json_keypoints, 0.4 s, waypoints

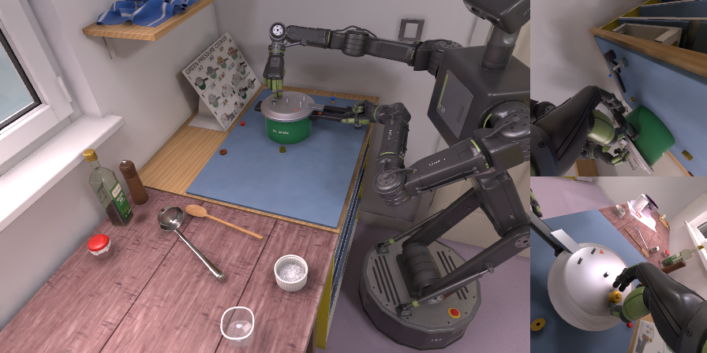R 592 -374 172, 1 1 -100, 24 97 1, 31, tips 15 24 124, 24 70 125, 7 70 125, -10 41 66, -21 39 60. L 355 -234 115, 90 -32 -30, 40 88 26, 23, tips 15 -28 124, 24 -65 125, 6 -67 125, -10 -43 56, -22 -42 51. Base. Camera 649 896 877, 2 -74 -67, -100 4 -7
{"right": {"points": [591.2, -375.5, 291.5, 585.8, -398.9, 171.3, 597.8, -349.8, 171.8], "thumb": [15.3, 24.2, 124.2], "index": [24.2, 69.6, 124.9], "middle": [6.6, 69.9, 125.0], "ring": [-9.6, 40.7, 66.2], "little": [-21.4, 38.7, 59.8]}, "left": {"points": [246.8, -195.5, 150.3, 363.3, -215.2, 120.4, 345.9, -253.2, 109.0], "thumb": [14.7, -27.6, 123.6], "index": [24.0, -64.7, 125.3], "middle": [6.0, -67.3, 124.9], "ring": [-10.1, -43.3, 55.7], "little": [-22.0, -41.7, 51.1]}, "base": [0.0, 0.0, 0.000]}

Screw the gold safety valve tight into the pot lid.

{"right": {"points": [589.7, -376.7, 291.8, 584.9, -399.6, 171.7, 596.3, -352.8, 171.9], "thumb": [15.3, 26.7, 124.2], "index": [23.7, 67.6, 124.9], "middle": [6.6, 67.4, 124.9], "ring": [-9.6, 40.8, 66.0], "little": [-21.1, 38.8, 59.0]}, "left": {"points": [245.7, -196.0, 151.1, 359.4, -222.0, 119.4, 347.9, -247.3, 111.8], "thumb": [13.9, -38.3, 120.8], "index": [23.2, -61.6, 124.4], "middle": [5.8, -59.3, 122.2], "ring": [-10.2, -43.5, 55.4], "little": [-21.3, -40.9, 51.0]}, "base": [0.1, 0.1, 0.000]}
